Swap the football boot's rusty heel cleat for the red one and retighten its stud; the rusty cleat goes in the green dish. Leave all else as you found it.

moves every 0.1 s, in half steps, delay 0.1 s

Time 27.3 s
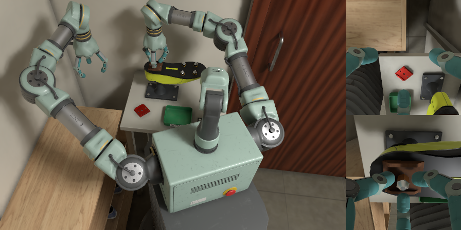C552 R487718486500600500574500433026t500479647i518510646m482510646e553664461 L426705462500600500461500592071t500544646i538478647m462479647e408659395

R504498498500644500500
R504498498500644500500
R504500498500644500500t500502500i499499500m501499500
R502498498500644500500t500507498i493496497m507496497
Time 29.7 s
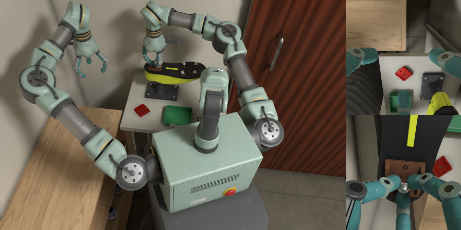C552 R487719486500600500457500410009t500488645i511507646m489506646e553669462 L426706462500600500461500592071t500544646i538478647m462479647e408659395

R504494498500356502500
R504492498502356500500
R504492498502356500500
R504492498502356500500
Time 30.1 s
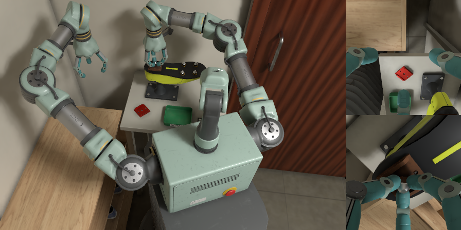C552 R487719486500600500536500407009t500488645i511507646m489506646e553666462 L426706462500600500461500592071t500544646i538478647m462479647e408659395

R504492498500356500500
R504492498500356500500e494498497
R504492498500356502500e494500499
R504492498500356502500e496500498
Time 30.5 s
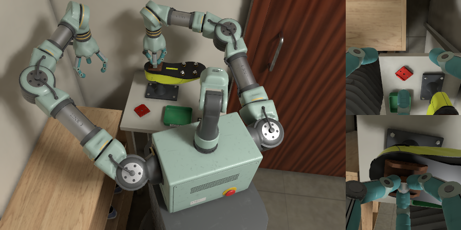C552 R487719486500600500593500462009t500488645i511507646m489506646e553664461 L426705462500600500461500592071t500544646i538478647m462479647e408659395

R504490498500356502500
R504490500500356500500
R504490500500356500500i472482477m530485476
R504490500500356500500
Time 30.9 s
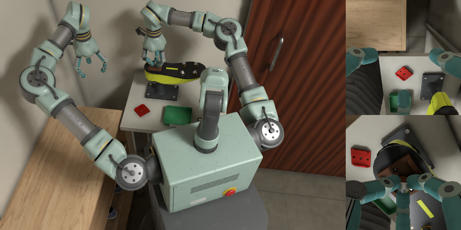C552 R487719486500600499591500541009t500488645i511507646m489506646e553664461 L426706462500600500461500592071t500544646i538478647m462479647e408659394

R504490500502354502500
R504490500502354502500
R504488500500356502500
R504488500500356500500
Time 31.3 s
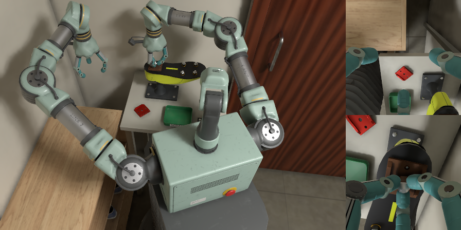C552 R487719486500600500532500595009t500488645i511507646m489506646e553662460 L426705462500600500461500592071t500544646i538478647m462479647e408659395

R504488500500380500500
R504488498502424500500
hold
R504488498500490502500
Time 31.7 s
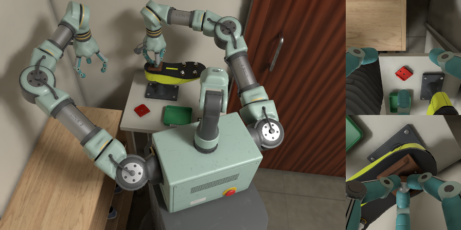C552 R487719486500600500471500596009t500488645i511507646m489506646e553662459 L426706462500600500461500592071t500544646i538478647m462479647e408659395

hold
hold
Rt500518490i477486484m524489483
Rt500506497i492495495m509496495
Rt500499500i501500500m499500500
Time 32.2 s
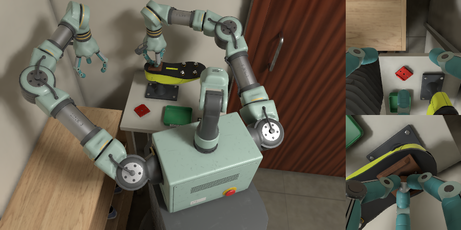C552 R487719486500600500469500595009t500488646i511507646m489506646e553662460 L426706462500600500461500592071t500544646i538478647m462479647e408659394

Rt500498500i501501500m498501500
Rt500498499i502502499m497502499
Rt500497499i503502499m497502499
Rt500495500i505503500m495503500
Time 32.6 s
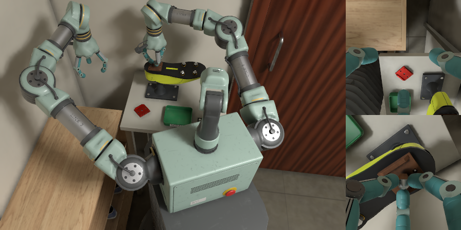C552 R487717486499600500469500595014t500485646i513508646m487507646e553661459 L426705462500600500461500592071t500544646i538478647m462479647e408659394

Rt500495501m496503501
Rm497502501
R504498498
R502496498500506500500
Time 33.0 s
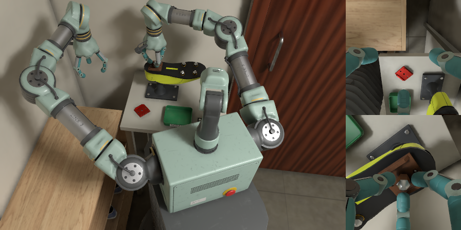C552 R487718486499600500469500595024t500480646i518510646m483510646e553661459 L426706462500600500461500592071t500544646i538478647m462479647e408659395

R502496498500544500500
R502496498500588500500
R504498498500624500500
R504498498500638500500
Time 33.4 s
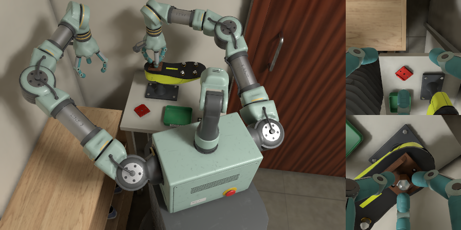C552 R487718486500600500488500599025t500479646i518511646m482510646e553661459 L426705462500600500461500592071t500544646i538478647m462479647e408659395

R504498500500644500500e495514507
R504498500500644500500
R504498498500644500500
R504498498500644500500
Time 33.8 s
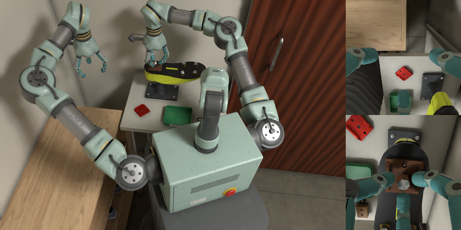C552 R487718486500600500562500578025t500479646i518511646m482510646e553662460 L426705462500600500461500592071t500544646i538478647m462479647e408659395

R502496498500644500500
R504496498500644500500
R504498498500644500500
R504498498500644500500
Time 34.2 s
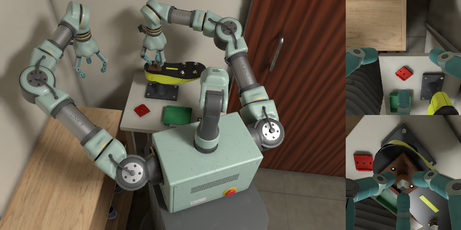C552 R487718486500600500600500509025t500479646i518511646m482510646e553663460 L426706462500600500461500592071t500544646i538478647m462479647e408659395

R502498498500644500500
R502498498500644500500
R502498498500644500500e494518505
R504498498500644500500
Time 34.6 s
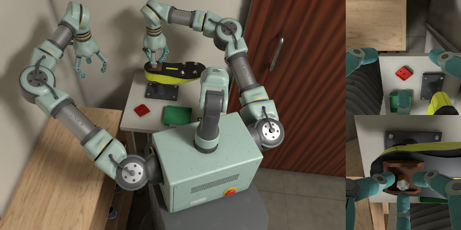C552 R487718486500600500575500434025t500479646i518511646m482510646e553664461 L426705462500600500461500592071t500544646i538478647m462479647e408659395

R504498498500644500500
R504498498500644500500i501500500
R504498498500644500500t500504498i496497498m505497498
R504498498500644500500t500501500i499499500m501499500
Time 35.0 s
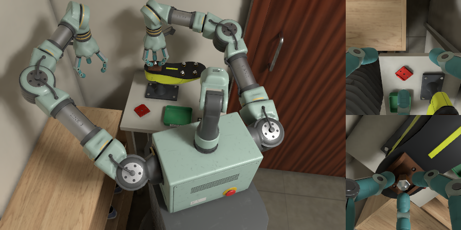C552 R487718486500600500503500400025t500479646i518511646m482510646e553666462 L426705462500600500461500592071t500544646i538478647m462479647e408659395

R502500498500644500500t500504499i495497498m506497498
R502500498500644500500t500508497i489494495m511494495
R502502498500644500500t500498501i502501501m499501501e493526507
R504500498500644500500t500496502i504502503m495503503
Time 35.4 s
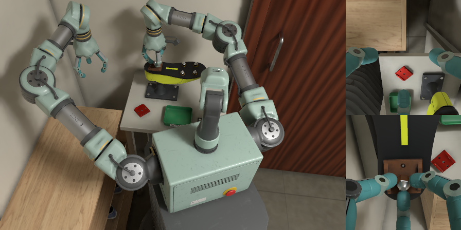C552 R487718486500600500429500429014t500484645i513507644m488507644e553668462 L426705462500600500461500592071t500544646i538478647m462479647e408659395

R504502498500644500500i506504504m493503503
R504502500500636500500t500502501i499500502m500499502
R504500498500598500500t500505500i496498500m504497500
R504500498500554500500t500506500i494497500m505497500
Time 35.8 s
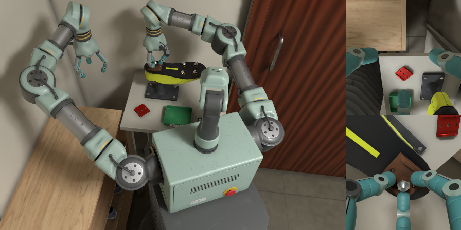C552 R487719486500600500400500502022t500481647i517509647m483510647e553671464 L426705462500600500461500592071t500544646i538478647m462479647e408659395

Rt500506500i494497499m506497499
R504502498500498500500t500505500i495497500m506497500
R504500498500456500500t500509495i488493492m513493492
R502500498500412500500t500518488i476486482m524486482
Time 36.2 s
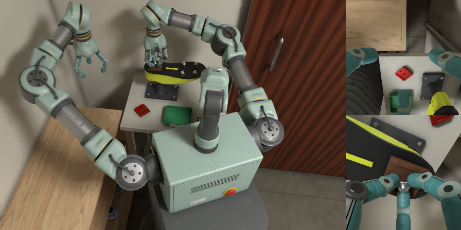C552 R487719486500600500403500525012t500487648i513507648m488507648e553672464 L426705462500600500461500592071t500544646i538478647m462479647e408659395

R502500498500376500500t500525482i468481472m532481471
R502498498500360502500t500524484i469482474m531482473
R504496498500356502500i470483475m531483475
R504496498500356502500
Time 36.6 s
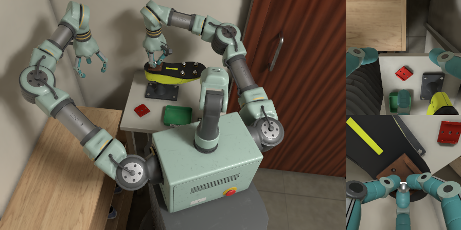C552 R487719486500600500405500469009t500488646i511506646m489506646e553670463 L426706462500600500461500592071t500544646i538478647m462479647e408659395

R504496498500356500500t500523485
R504494498500356500500
R504494498502356500500
R504494498500356500500
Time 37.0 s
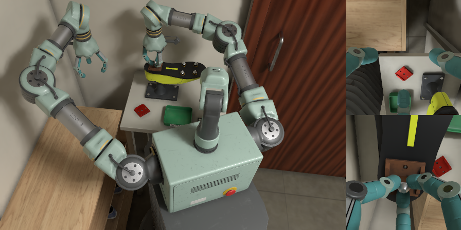C552 R487719486500600500458500409009t500488646i511506646m489506646e553668462 L426706462500600500461500592071t500544646i538478647m462479647e408659395

R504494498500356502500
R504494498500356500500
R504494498500356502500
R504494498502356500500
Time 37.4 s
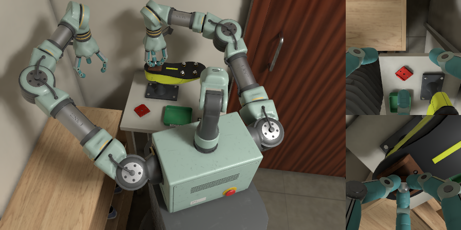C552 R487719486500600499537499407009t500488646i511506646m489506646e553665461 L426706462500600500461500592071t500544646i538478647m462479647e408659395

R504492498502356502500e496500498
R504492498502356500500
R504492498500356500500
R504492498500356500500
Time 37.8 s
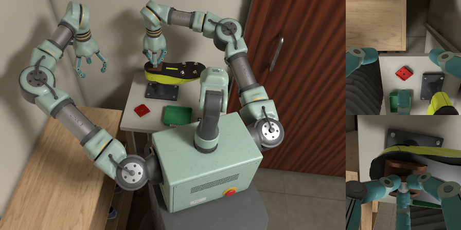C552 R487719486500600500593500463009t500488646i511506646m489506646e553664461 L426706462500600500461500592071t500544646i538478647m462479647e408659395

R504492498500356500500
R504492498500356502500
R504492498500356502500
R504490500500356502500
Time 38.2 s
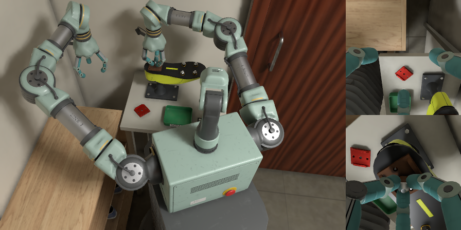C552 R487719486500600500591500542009t500488646i511506646m489506646e553663460 L426705462500600500461500592071t500544646i538478647m462479647e408659395

R504490500500356500500
R504490500500356500500
R504490498502356500500
R504490498500364502500
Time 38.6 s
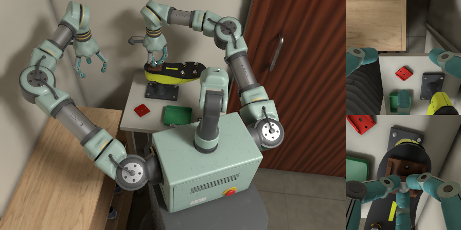C552 R487719486500600500532500595009t500488646i511506646m489506646e553662460 L426705462500600500461500592071t500544646i538478647m462479647e408659395

R504490498500402502500
R504490500500446500500
hold
hold
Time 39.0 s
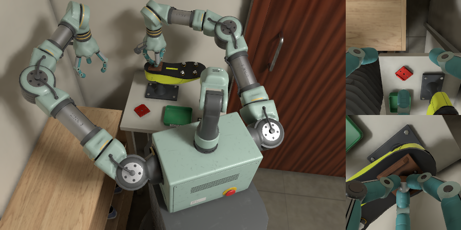C552 R487719486500600500471500596009t500488646i511506646m489506646e553661459 L426706462500600500461500592071t500544646i538478647m462479647e408659395

hold
hold
Rt500513493i484490489m517491489
Rt500501500i499500500m501500500
R504490498t500499500i501501500m499501500
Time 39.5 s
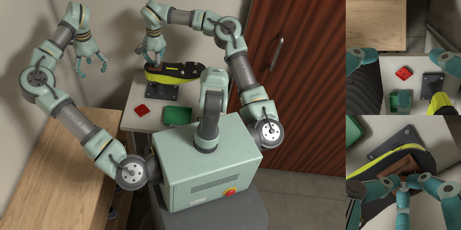C552 R487719486500600500469500595010t500487646i512506646m489506646e553661459 L426705462500600500461500592071t500544646i538478647m462479647e408659395

Rt500498500i502502500m498501500
Rt500497499i502502499m497502499
Rt500494499i505503499m494503499
Rt500495500i505503500m495503500
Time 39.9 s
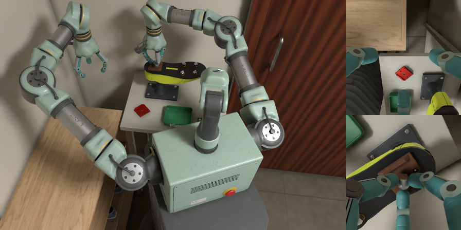C552 R487717486500600500469500595016t500483646i514508646m486508646e553660459 L426705462500600500461500592071t500544646i538478647m462479647e408659395

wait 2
Rm499501500
hold
Rt500499500
R504496498500524500500
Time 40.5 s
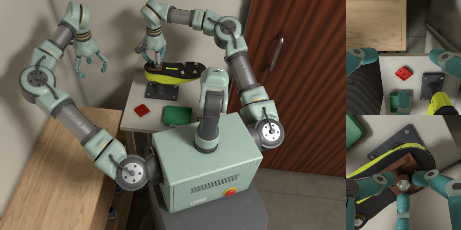C552 R487718486500600500469500595026t500479646i518511646m482510646e553661459 L426705462500600500461500592071t500544646i538478647m462479647e408659395

R504496498500566500500
R504496498500608502500
R502498498500632502500
R502498500500640500500
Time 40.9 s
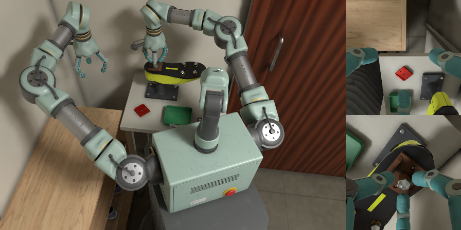C552 R487717486500600500506500600027t500478646i518511646m481511646e553661459 L426705462500600500461500592071t500544646i538478647m462479647e408659395

R502498500500642500500e494516505
R504498498500644500500
R504498498500644500500
R504498498500644500500
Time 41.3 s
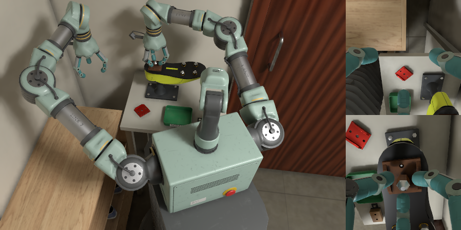C552 R487718486500600500576500565027t500478646i518511646m481511646e553662460 L426705462500600500461500592071t500544646i538478647m462479647e408659395

R504496498500644500500
R504498498500644500500
R504498498500644500500
R502498498500644500500
